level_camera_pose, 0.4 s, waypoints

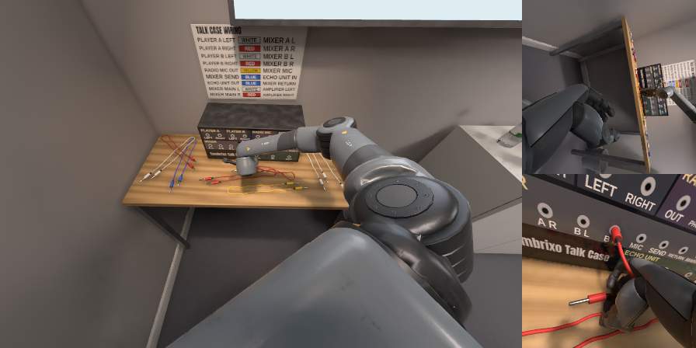R -81 689 564, -27 95 15, 42 -2 91, 12, tips 17 26 107, 26 66 109, 6 44 75, -13 40 67. L -142 703 -124, 70 -19 69, 54 -49 -68, 24, tips 16 -27 124, 25 -67 125, 6 -67 125, -14 -67 121. Base. Head -32 52. Camera 1490, 0 79 61, 100 0 0
R480672391473595515542498591012t500500500i500500500m500500500r500500500 L465676219570481569554451432024t500500500i500500500m500500500r500500500 B500500500 E500500

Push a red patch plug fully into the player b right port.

R480673391473595515542498591012t500500501i500501500
